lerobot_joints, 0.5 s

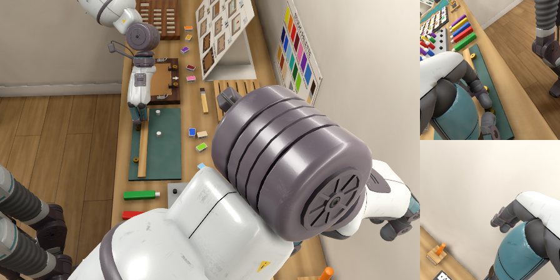R joints 26 75 20 111 76 -95 16, 518 -570 540, 0 0 -100, 100 0 0, 119, tips 21 -14 152, 30 130 154, 6 130 155. L joints 70 60 -100 111 -77 44 107, 419 181 14, 0 -2 -100, 29 96 -2, 0, tips 24 -43 133, 27 -72 135, 8 -55 83. Torso joints 564. Base. Camera 285 -734 988, 25 60 -76, 94 -34 4
{"right_j1.pos": 25.6, "right_j2.pos": 74.7, "right_j3.pos": 19.9, "right_j4.pos": 111.4, "right_j5.pos": 76.5, "right_j6.pos": -95.2, "right_j7.pos": 15.5, "right_grip.pos": 100, "right_thumb_x.pos": 21.3, "right_thumb_y.pos": -13.6, "right_thumb_z.pos": 151.9, "right_index_x.pos": 30.0, "right_index_y.pos": 129.6, "right_index_z.pos": 153.6, "right_middle_x.pos": 5.7, "right_middle_y.pos": 130.3, "right_middle_z.pos": 154.5, "left_j1.pos": 69.9, "left_j2.pos": 59.7, "left_j3.pos": -100.3, "left_j4.pos": 110.7, "left_j5.pos": -76.9, "left_j6.pos": 44.3, "left_j7.pos": 106.8, "left_grip.pos": 0, "left_thumb_x.pos": 24.0, "left_thumb_y.pos": -42.6, "left_thumb_z.pos": 132.9, "left_index_x.pos": 26.9, "left_index_y.pos": -71.9, "left_index_z.pos": 135.4, "left_middle_x.pos": 8.4, "left_middle_y.pos": -54.6, "left_middle_z.pos": 82.9, "t1.pos": 563.8, "forward.pos": 0.0, "left.pos": 0.0, "turn_left.pos": 0.0}

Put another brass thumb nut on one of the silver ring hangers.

{"right_j1.pos": 25.6, "right_j2.pos": 74.7, "right_j3.pos": 19.7, "right_j4.pos": 111.3, "right_j5.pos": 76.5, "right_j6.pos": -95.1, "right_j7.pos": 15.5, "right_grip.pos": 100, "right_thumb_x.pos": 21.2, "right_thumb_y.pos": -13.5, "right_thumb_z.pos": 151.9, "right_index_x.pos": 30.0, "right_index_y.pos": 129.5, "right_index_z.pos": 153.6, "right_middle_x.pos": 5.7, "right_middle_y.pos": 130.2, "right_middle_z.pos": 154.5, "left_j1.pos": 71.3, "left_j2.pos": 56.6, "left_j3.pos": -98.9, "left_j4.pos": 108.4, "left_j5.pos": -76.0, "left_j6.pos": 46.2, "left_j7.pos": 108.3, "left_grip.pos": 0, "left_thumb_x.pos": 25.0, "left_thumb_y.pos": -46.1, "left_thumb_z.pos": 131.9, "left_index_x.pos": 27.0, "left_index_y.pos": -69.8, "left_index_z.pos": 134.6, "left_middle_x.pos": 8.4, "left_middle_y.pos": -54.5, "left_middle_z.pos": 82.6, "t1.pos": 563.8, "forward.pos": -0.1, "left.pos": 0.2, "turn_left.pos": 0.0}
